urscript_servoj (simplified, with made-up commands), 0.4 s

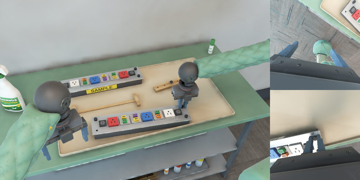R joints 123 52 -122 123 103 -76 86, 636 -232 62, 0 0 -100, -38 -93 0, 14. L joints 118 68 -84 122 -63 111 -120, 545 345 312, 0 0 -100, 0 -100 0, 110. Torso joints 446. Camera 52 432 1004, 59 -40 -70, -55 -83 1
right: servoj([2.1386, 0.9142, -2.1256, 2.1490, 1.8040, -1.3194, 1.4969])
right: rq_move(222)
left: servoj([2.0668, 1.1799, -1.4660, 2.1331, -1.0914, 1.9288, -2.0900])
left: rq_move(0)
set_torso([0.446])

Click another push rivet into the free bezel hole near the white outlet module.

right: servoj([2.1384, 0.9148, -2.1256, 2.1505, 1.8017, -1.3195, 1.4984])
right: rq_move(187)
left: servoj([2.0678, 1.1811, -1.4653, 2.1348, -1.0906, 1.9289, -2.0892])
